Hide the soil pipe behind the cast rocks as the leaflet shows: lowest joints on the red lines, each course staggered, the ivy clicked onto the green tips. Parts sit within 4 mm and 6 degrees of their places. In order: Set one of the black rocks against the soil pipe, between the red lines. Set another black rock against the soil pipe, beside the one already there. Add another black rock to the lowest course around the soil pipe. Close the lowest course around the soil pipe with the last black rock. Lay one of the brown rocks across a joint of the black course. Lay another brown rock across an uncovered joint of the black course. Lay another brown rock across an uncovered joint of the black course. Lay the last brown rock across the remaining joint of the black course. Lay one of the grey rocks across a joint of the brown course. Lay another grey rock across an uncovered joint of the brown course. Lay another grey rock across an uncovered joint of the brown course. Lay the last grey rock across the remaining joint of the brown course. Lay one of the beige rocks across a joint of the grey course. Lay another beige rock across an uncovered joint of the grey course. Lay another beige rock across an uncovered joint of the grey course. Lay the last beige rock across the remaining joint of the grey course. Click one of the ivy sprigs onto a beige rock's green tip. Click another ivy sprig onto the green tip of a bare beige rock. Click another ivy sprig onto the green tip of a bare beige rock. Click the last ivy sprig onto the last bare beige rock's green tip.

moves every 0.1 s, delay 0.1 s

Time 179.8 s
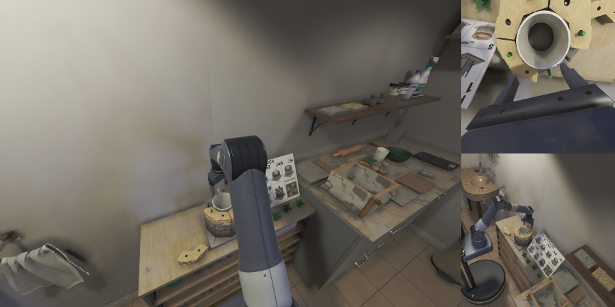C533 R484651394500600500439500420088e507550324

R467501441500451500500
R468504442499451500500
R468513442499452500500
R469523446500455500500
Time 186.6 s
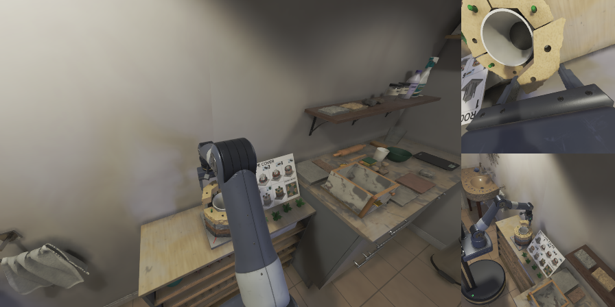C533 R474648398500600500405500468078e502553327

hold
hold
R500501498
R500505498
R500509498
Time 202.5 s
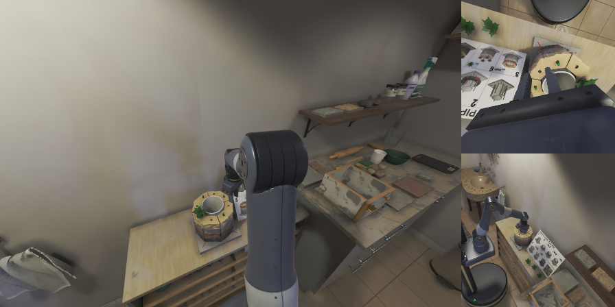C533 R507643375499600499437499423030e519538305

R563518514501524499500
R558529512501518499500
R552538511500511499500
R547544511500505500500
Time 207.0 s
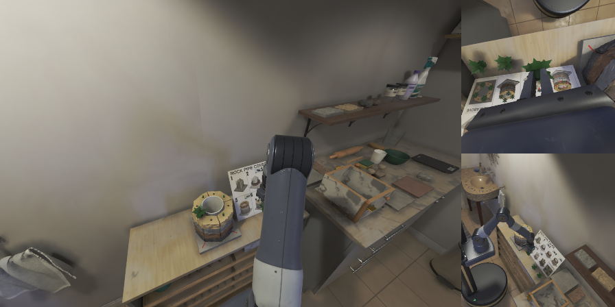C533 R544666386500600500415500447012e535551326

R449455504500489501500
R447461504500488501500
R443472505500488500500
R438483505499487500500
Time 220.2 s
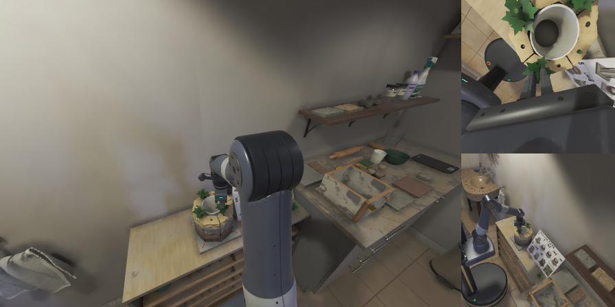C533 R490644366500600500500500600012e514536300

R501500500
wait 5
R502500500
hold
hold
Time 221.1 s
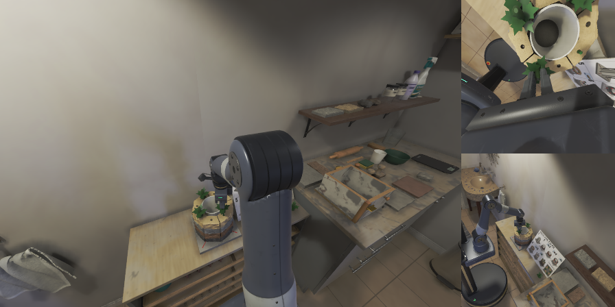C533 R491645366500600500500500600012e514537301

hold
R501500499
R503502499
R504503499
R502504500
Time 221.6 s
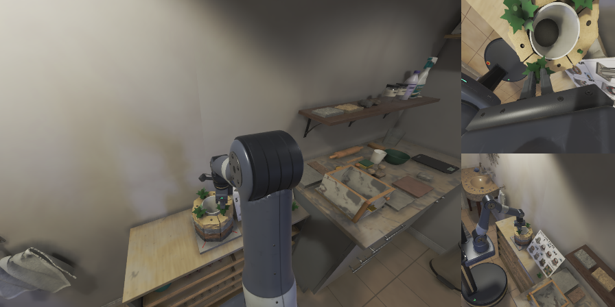C533 R491645366500600500500500600012e514537301

R500505500
R500505499
R501505499
R501505500
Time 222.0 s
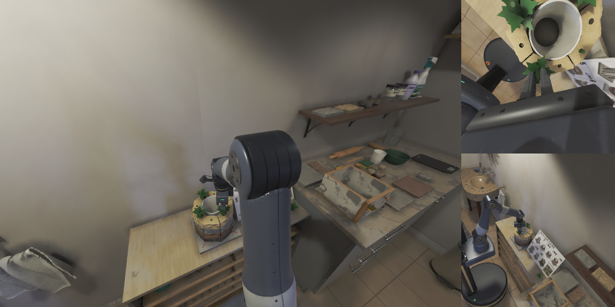C533 R492647366500600500500500600012e514537302

R501506500
R501506500
R501505499
R501505499
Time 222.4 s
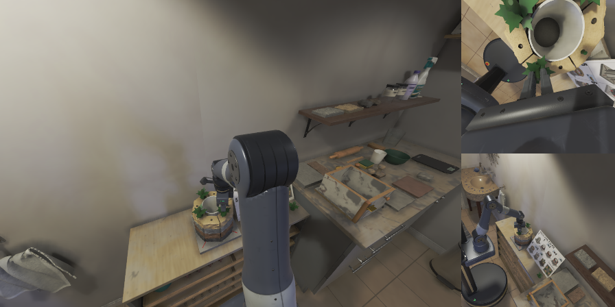C533 R492650366500600500500500600012e513538303

R501506499
R501505500
hold
R502505499
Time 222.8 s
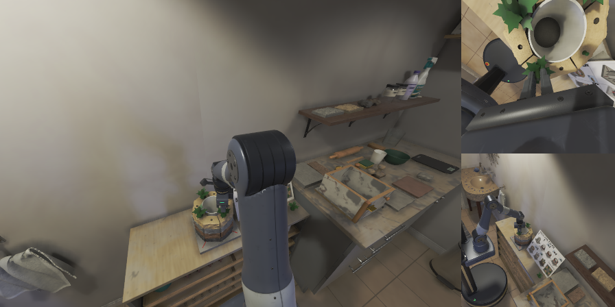C533 R491651366500600500500500600012e513538305

hold
R501500500
hold
hold
hold
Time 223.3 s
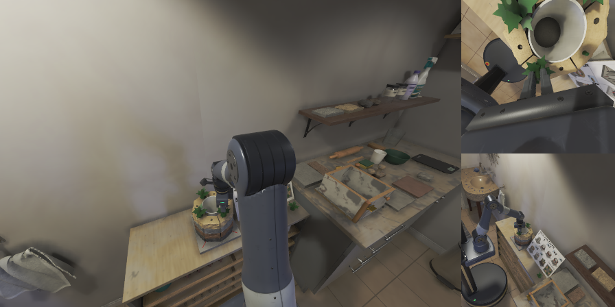C533 R491651366500600500500500600012e513538304

hold
hold
R502499499
hold
hold
R502499499500500500518
R502500499
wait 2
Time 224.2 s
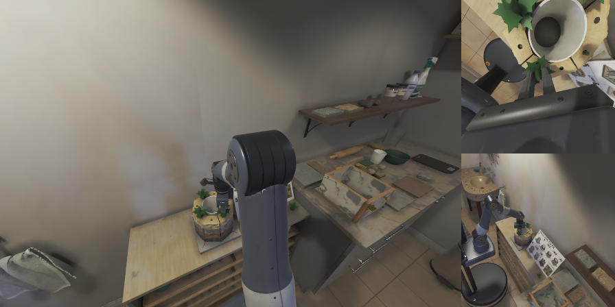C533 R492651366500600500500500600022e513538304

hold
R500491500
R500482500
R501478499
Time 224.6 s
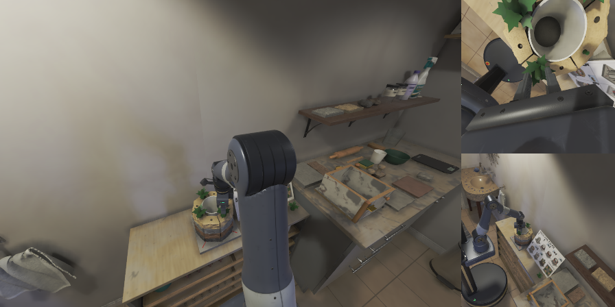C533 R492650366500600500500500600030e513538304

R502481500
R508489503
R516497506500499500500
R531500512500498500500
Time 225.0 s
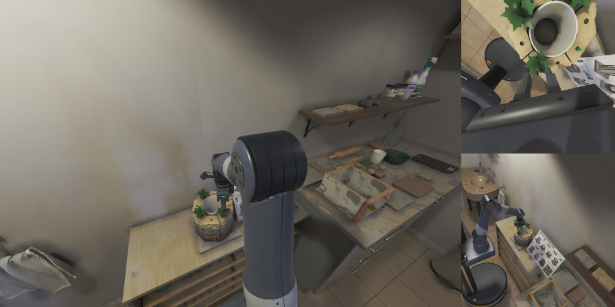C533 R493642367500600500500500600030e515536300

R544500518500497500500
R553500522500497500500
R556500522500497499500
R559500523501497499500
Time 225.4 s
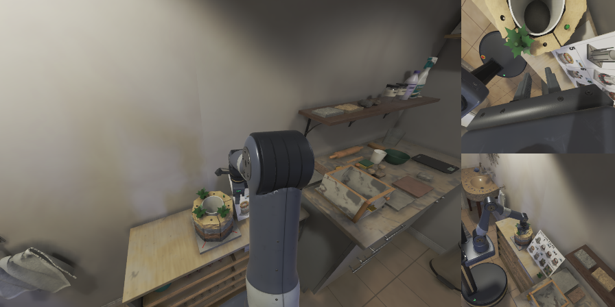C533 R510643374499600500496500600030e520537304

R559500524501497499500
R560500524500497499500
R558500524500497499500
R558500524500497499500
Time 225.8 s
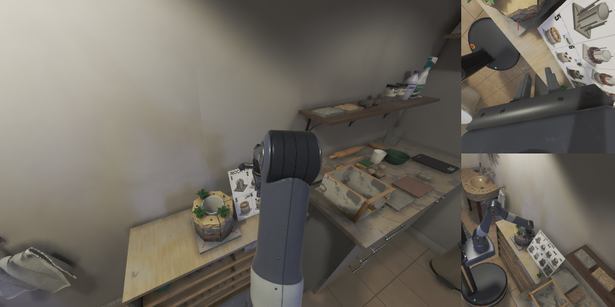C533 R536643385500600500492500600030e528541312

R558501523500497499500
R558505523500497500500
R558511523501497500500
R555521522501498499500
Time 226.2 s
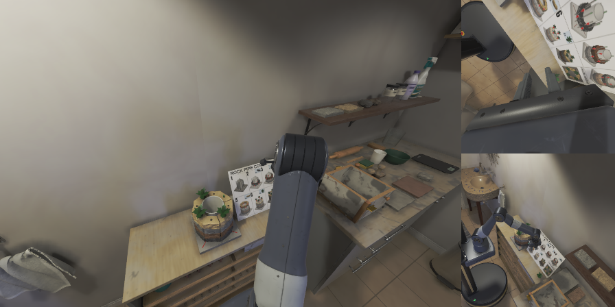C533 R561644395499600500487500599030e540548322

R552531521500499499500
R547540520
R542545518
R535551514
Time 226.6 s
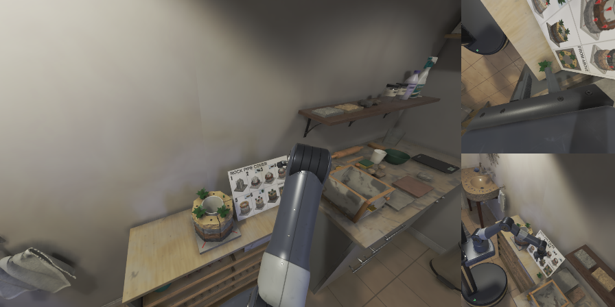C533 R584656405499600499485500599030e553563334

R527554511
R515550507
R506544503
R501531501
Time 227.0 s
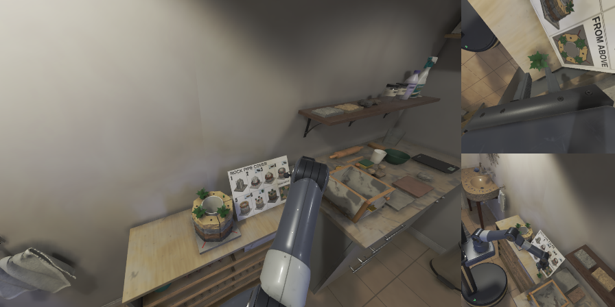C533 R596679409499600499485501599030e562581342

R499519500
R499508499
R498503499
hold
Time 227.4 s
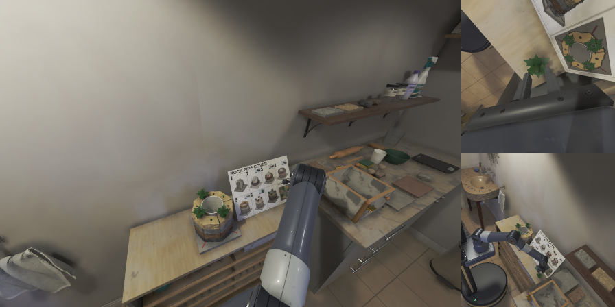C533 R597689410500600500485500599030e563587345

hold
R500499499
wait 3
R499499499
R498499499
hold
